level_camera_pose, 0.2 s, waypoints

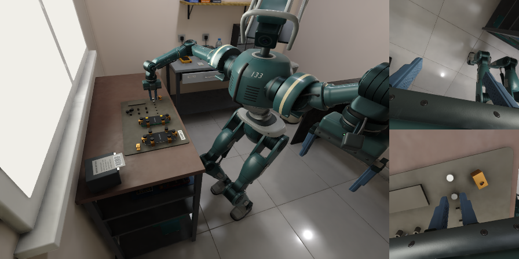R -248 611 1087, 0 100 0, 94 0 33, 21. L 328 331 288, 0 100 0, -54 0 84, 110. Base. Camera 649, 2 62 78, 100 -4 0
R438653522500600500594500533021 L582583322500600500446500584110 B500500500

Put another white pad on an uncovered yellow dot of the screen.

R438656522500600500595501532021
